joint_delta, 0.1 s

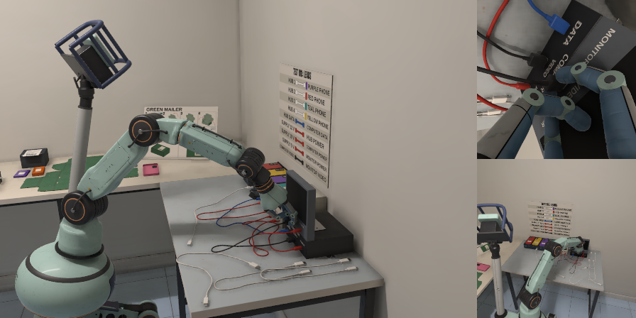R joints 31 26 74 32 45 -49, 628 -272 85, 52 2 -86, 85 5 52, 23, tips 0 28 101, 15 -1 140, -15 -1 140. Torso joints 74. Base. Camera 170 -1495 710, 22 93 -30, 97 -24 -2

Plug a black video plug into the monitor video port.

R499503497500500501485t500500500i489504497m512503496 B500500500
